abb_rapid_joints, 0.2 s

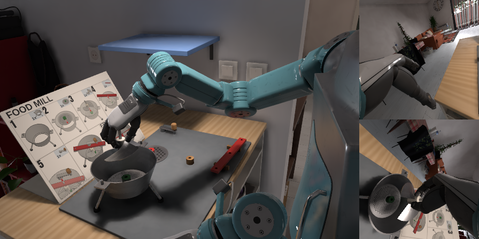R joints 56 27 -41 105 37 -84 -10, 562 -141 189, 33 -27 -90, 64 77 0, 16, tips 16 32 124, 21 63 125, 4 63 125. L joints 3 15 -42 144 140 101 -110, 373 155 115, 42 -11 -90, -74 -61 -27, 96, tips 15 12 123, 21 -106 124, 4 -106 125. Torso joints 378. Base. Camera 214 429 550, 28 -86 -43, -96 -28 -6
T_ROB_R: MoveAbsJ [56.5,26.7,-41.2,104.9,37.1,-84.5,-10.3], vmax, fine, tool0;
T_ROB_R: g_MoveTo 16.2;
T_ROB_R: Set_thumb [15.6,31.6,124.1];
T_ROB_R: Set_index [20.9,63.1,125.0];
T_ROB_R: Set_middle [3.7,62.5,125.1];
T_ROB_L: MoveAbsJ [3.5,14.6,-41.9,143.9,140.3,101.1,-110.3], vmax, fine, tool0;
T_ROB_L: g_MoveTo 96.0;
T_ROB_L: Set_thumb [15.1,11.9,123.1];
T_ROB_L: Set_index [21.2,-105.6,124.3];
T_ROB_L: Set_middle [4.1,-106.1,125.3];
Set_torso [377.6];
Set_base [0.0,0.0,0.0];

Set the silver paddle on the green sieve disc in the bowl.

T_ROB_R: MoveAbsJ [55.7,26.9,-41.2,104.7,37.2,-83.4,-10.6], vmax, fine, tool0;
T_ROB_R: g_MoveTo 1.6;
T_ROB_R: Set_thumb [16.6,49.4,118.2];
T_ROB_R: Set_index [20.3,51.9,121.2];
T_ROB_R: Set_middle [4.2,55.9,122.3];
Set_base [-0.1,0.2,0.0];
